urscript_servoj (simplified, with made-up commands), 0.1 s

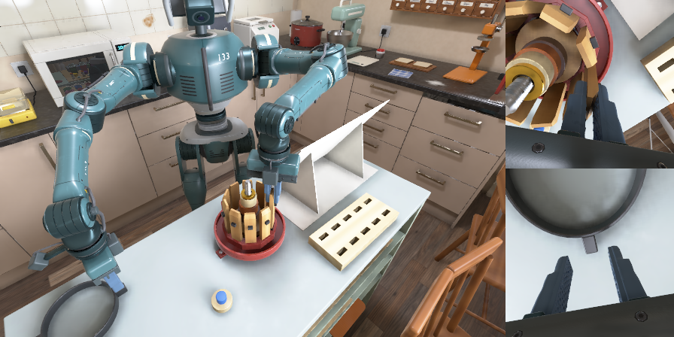R joints 92 18 -121 33 -63 76 71, 642 -265 65, 0 0 -100, -86 -50 0, 39. L joints 105 21 -107 71 -74 83 -158, 559 122 165, 1 1 -100, 41 91 1, 9. Torso joints 457. Base. Camera 996 3 617, -77 13 -63, 18 98 -2
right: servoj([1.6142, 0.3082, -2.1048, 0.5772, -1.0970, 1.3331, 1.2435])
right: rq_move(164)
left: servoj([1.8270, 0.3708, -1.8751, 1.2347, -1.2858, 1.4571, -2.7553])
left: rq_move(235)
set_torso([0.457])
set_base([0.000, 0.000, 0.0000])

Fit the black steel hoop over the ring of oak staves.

right: servoj([1.5956, 0.3006, -2.1031, 0.5586, -1.0975, 1.3243, 1.2351])
right: rq_move(191)
left: servoj([1.8199, 0.3699, -1.8771, 1.2339, -1.2892, 1.4505, -2.7518])
left: rq_move(255)
